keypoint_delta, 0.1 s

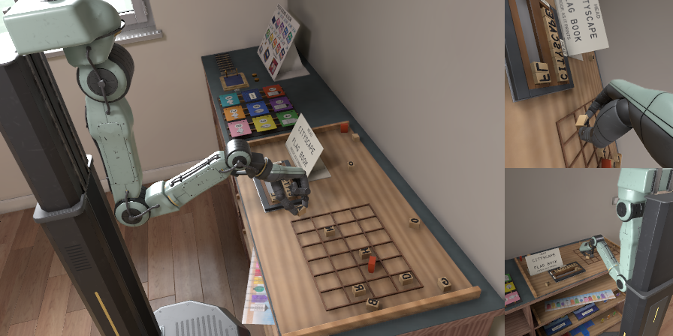R 40 882 1002, 32 87 -39, 77 0 64, 11, tips 20 35 148, 21 77 150, 9 54 76, -14 51 67. Base. Camera 1802, -7 58 81, 99 12 0

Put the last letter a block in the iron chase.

R493500534500501504484501487t501510498i502489497m500500500r500500500 B500500500
